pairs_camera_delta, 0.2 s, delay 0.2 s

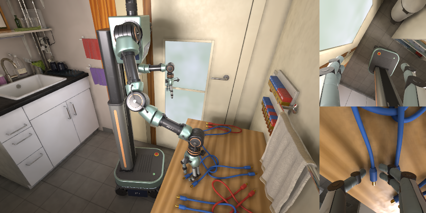R 149 350 830, -7 89 45, 55 41 -73, 29, tips 0 -24 145, 12 21 146, -12 23 146. L 94 -122 1448, 2 86 51, 16 50 -85, 126, tips 0 75 145, 12 -74 147, -12 -74 147. Base. Camera 1523, -2 -86 -51

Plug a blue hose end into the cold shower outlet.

R: position x=-1 y=+3 z=+1 rotation rx=+0.1 ry=-0.1 rz=+0.3 grip=-11 thumb thumb_x=+0 thumb_y=+7 thumb_z=+0 index index_x=+0 index_y=-5 index_z=+1 middle middle_x=+0 middle_y=-6 middle_z=+0 | L: position x=+0 y=+0 z=+0 | base forward=+0 left=+0 turn_left=+0.0
